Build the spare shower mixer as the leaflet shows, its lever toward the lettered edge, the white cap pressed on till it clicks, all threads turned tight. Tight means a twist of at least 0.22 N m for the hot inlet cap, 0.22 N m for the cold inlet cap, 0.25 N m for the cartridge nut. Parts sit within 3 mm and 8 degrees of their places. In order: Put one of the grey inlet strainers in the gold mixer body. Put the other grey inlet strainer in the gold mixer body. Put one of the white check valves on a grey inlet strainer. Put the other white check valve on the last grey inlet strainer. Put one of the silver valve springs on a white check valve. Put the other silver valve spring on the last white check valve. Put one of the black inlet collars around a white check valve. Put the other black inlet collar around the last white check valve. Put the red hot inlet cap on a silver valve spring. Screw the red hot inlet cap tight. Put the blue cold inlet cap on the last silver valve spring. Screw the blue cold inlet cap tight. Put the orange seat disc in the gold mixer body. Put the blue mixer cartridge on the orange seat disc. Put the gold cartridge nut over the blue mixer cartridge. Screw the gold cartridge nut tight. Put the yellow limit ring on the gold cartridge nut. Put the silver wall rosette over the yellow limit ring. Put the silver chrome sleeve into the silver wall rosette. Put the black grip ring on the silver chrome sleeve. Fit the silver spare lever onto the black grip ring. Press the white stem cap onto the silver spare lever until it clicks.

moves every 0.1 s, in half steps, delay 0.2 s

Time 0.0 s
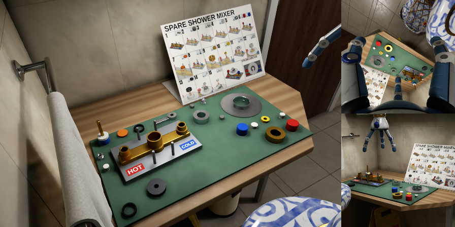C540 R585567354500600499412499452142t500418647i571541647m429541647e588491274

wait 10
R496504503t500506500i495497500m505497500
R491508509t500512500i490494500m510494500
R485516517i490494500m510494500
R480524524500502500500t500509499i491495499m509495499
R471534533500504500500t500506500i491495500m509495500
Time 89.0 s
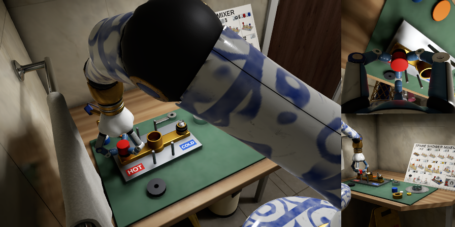C540 R459627364500600500581500559036t500474632i524513632m479513631e498526304

R499498502500388500500t500499500i500501500
R502498501500390500500
R502498501500388500500e516492521
R500498500500388500500
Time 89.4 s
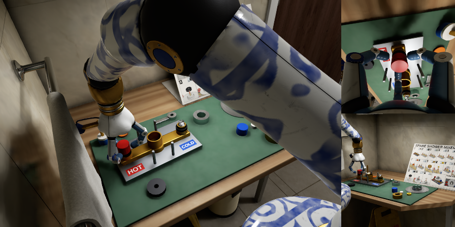C540 R459627364500600500510500600042t500471633i526514632m475514632e502522309

R498500499500390500500
R500498500500390500500
R501498503501388498500
R501498503501388498500
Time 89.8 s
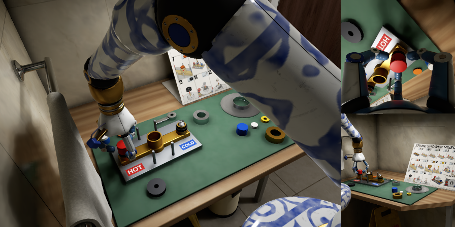C540 R459627364500600500433500574043t500471633i526515632m475514632e506520314

R500500500500388500500
R500500500500388500500
R500498500500388500500
R500498500500388500500
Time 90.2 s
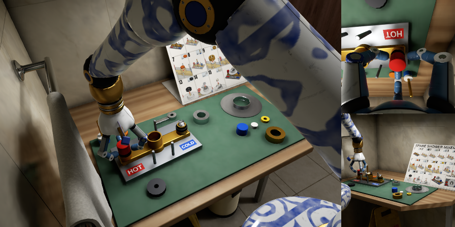C540 R459626364500600500400500499043t500471633i526515632m475514632e511519320

R502498501500388500500e516500519
R502500501500390500500
R500500500502390501500
R500500500502388501500
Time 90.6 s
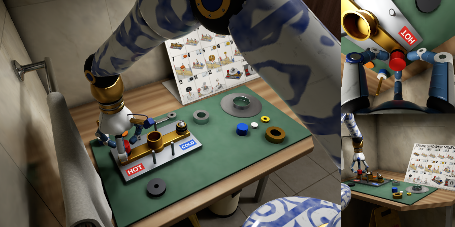C540 R459626364500600500434500425043t500471633i526515632m475514632e515519325

R500498500501390498500t500504500i498499500m502499500
R500498500501404498500t500506500i496498500m504498500
R502500501500422500500
R502500501500456500500t500504500i496497500m504498500
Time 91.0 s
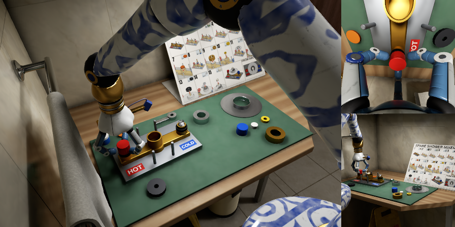C540 R459626364500600500500500400043t500471633i526515632m475514632e519520330

Rt500498500i496497500m504498500
Ri496497500m499500500
R501500498t500500499i499499499m501499499
R500500500500504500500t500504498i496498497m504497497
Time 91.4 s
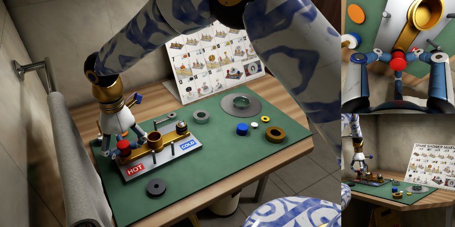C540 R459626365500600500546500411033t500476633i522512632m479512632e520521333

R500500500500526500500t500506498i493497496m508496496
R500500500499554502500t500504498i494498497m506497497
R500498500499584502500t500504498i493497497m506496497
R500498500500604500500t500505498i493497496m507496497
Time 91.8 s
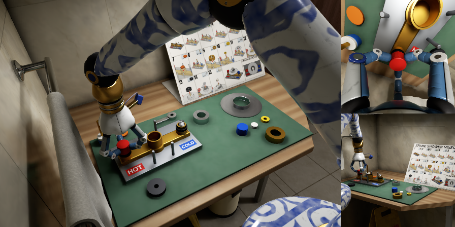C540 R459626364500600500542500409031t500475632i520511632m480512632e520521332

R499500497500610500500i492496495m508495495
R501500498500612500500t500506497i491495495m509495495
R501500498498612499500t500507497i490495495e476496471
R500498500498612499500m510495495
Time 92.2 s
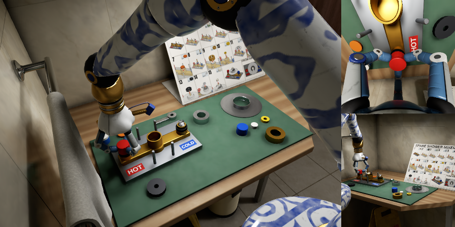C540 R459626364500600500469500405030t500476632i520511632m481511632e517520328

R501500498500612500500
R501500498500612500500
R501500498499612502500
R501500498499612502500
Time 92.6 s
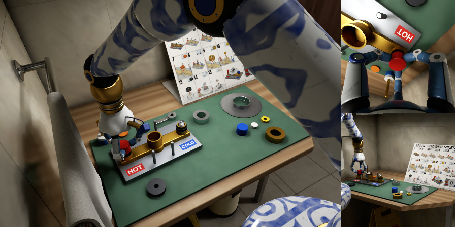C540 R459626364500600500409500459029t500477632i519511632m480511632e512519322

R501500498500612500500
R499500497498612499500
R500500496500612500500e476508471
R502500496500612500500
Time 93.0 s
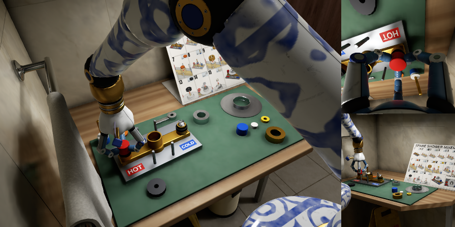C540 R459626365500600500409500541029t500477632i519511632m480512632e509520317

R500500496500610500500
R500502496499610502500t500505497m510493493
R500502496499612502500
R500502496498612499500
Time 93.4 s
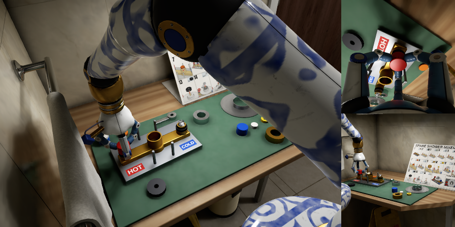C540 R459626365500600500469500595029t500477632i519511632m480512632e504521312

R500500496498612499500e476516471
R500502496500612500500
R501502494500612500500
R501502494500610500500
